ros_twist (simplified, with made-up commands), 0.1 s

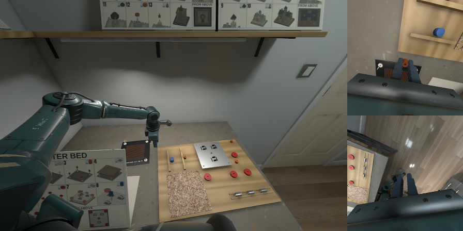R 285 -467 283, 0 -1 -100, -50 -86 1, 12. L 502 277 74, 0 0 -100, -91 -41 0, 15. Base. Camera 112 29 593, 77 27 -58, 33 -94 0

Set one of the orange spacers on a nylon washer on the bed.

right_twist: {linear: {x: 0.000, y: 0.000, z: 0.000}, angular: {x: 0.00, y: 0.00, z: 0.00}}
right_gripper: {position: 0.012}
left_twist: {linear: {x: -0.153, y: 0.164, z: 0.007}, angular: {x: 0.00, y: 0.02, z: 0.30}}
left_gripper: {position: 0.009}
cmd_vel: {linear: {x: 0.000, y: 0.000}, angular: {z: 0.00}}
